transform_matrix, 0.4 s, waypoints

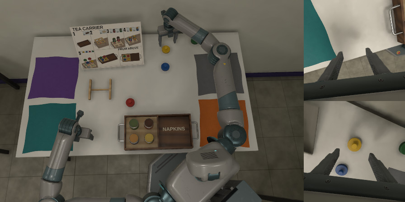R 754 -447 106, 0 0 -100, -42 -91 0, 87. L 569 314 158, 0 0 -100, -74 -67 0, 67. Base. Camera 170 171 1417, 24 -20 -95, -64 -77 0
right matrix: 0.906 -0.422 -0.001 0.754 -0.422 -0.906 0.003 -0.447 -0.002 -0.002 -1.000 0.106; gripper: 0.087
left matrix: 0.668 -0.744 0.001 0.569 -0.744 -0.668 -0.001 0.314 0.001 -0.001 -1.000 0.158; gripper: 0.067
base: 0.000 0.000 0.000

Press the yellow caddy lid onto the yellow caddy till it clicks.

right matrix: 0.905 -0.425 -0.002 0.761 -0.425 -0.905 0.011 -0.451 -0.007 -0.009 -1.000 0.064; gripper: 0.044
left matrix: 0.670 -0.742 -0.003 0.570 -0.742 -0.670 0.005 0.313 -0.006 -0.001 -1.000 0.158
